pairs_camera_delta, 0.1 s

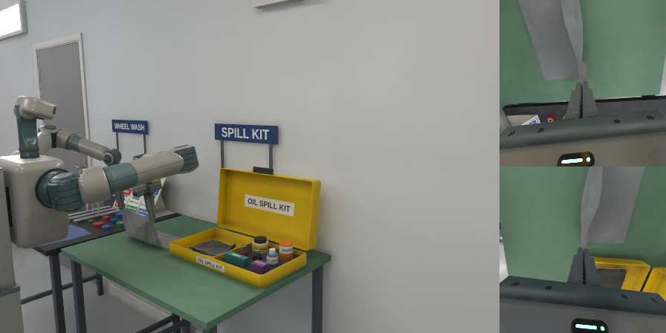R -449 229 1905, 11 96 26, 66 -26 70, 2. L -643 202 2079, 10 96 26, -66 26 -71, 2. Base. Camera 697, -1 -99 -16

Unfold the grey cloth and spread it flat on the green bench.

R: position x=-27 y=+46 z=-24 rotation rx=-1.5 ry=-0.2 rz=+1.4 grip=-2 | L: position x=-27 y=+46 z=-25 rotation rx=-1.3 ry=-0.1 rz=+0.8 grip=-2 | base forward=+0 left=+0 turn_left=+0.0
